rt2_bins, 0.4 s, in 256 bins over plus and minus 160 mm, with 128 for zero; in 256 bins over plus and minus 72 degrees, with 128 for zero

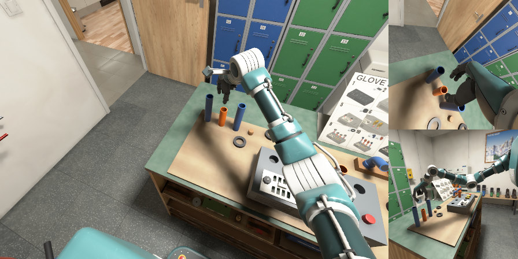R 654 137 201, -1 0 -100, 86 50 -1, 43, tips 15 18 125, 24 76 126, 6 76 125, -10 40 66, -22 39 59. Base. Camera 124 29 663, 56 25 -79, 40 -92 0

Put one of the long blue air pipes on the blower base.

0 139 168 119 128 129 127 141 128 128 128 128 128 128 128 128 128 128 128 128 128 128 128 128 128 128
